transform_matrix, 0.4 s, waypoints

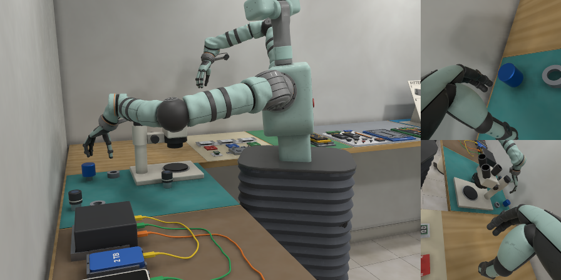R 396 -358 304, 0 0 -100, 31 95 0, 49, tips 1 11 102, 18 73 106, 3 73 105. L 636 218 114, -1 0 -100, -99 16 0, 72, tips 13 3 105, 18 -82 105, 4 -82 105. Base. Camera -15 1408 464, 21 -95 -23, -98 -21 -1
right matrix: -0.951 0.309 -0.004 0.396 0.309 0.951 -0.003 -0.358 0.003 -0.004 -1.000 0.304; gripper: 0.049; thumb: 0.001 0.011 0.102; index: 0.018 0.073 0.106; middle: 0.003 0.073 0.105
left matrix: -0.156 -0.988 -0.005 0.636 -0.988 0.156 -0.003 0.218 0.004 0.005 -1.000 0.114; gripper: 0.072; thumb: 0.013 0.003 0.105; index: 0.018 -0.082 0.105; middle: 0.004 -0.082 0.105
base: 0.000 0.000 0.000

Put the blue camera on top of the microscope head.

right matrix: -0.951 0.309 -0.005 0.396 0.309 0.951 -0.002 -0.359 0.004 -0.003 -1.000 0.304; gripper: 0.048; thumb: 0.001 0.012 0.102; middle: 0.003 0.073 0.106
left matrix: -0.088 -0.996 0.003 0.713 -0.996 0.088 0.005 0.172 -0.005 -0.003 -1.000 0.084; thumb: 0.013 0.003 0.104; middle: 0.003 -0.082 0.105
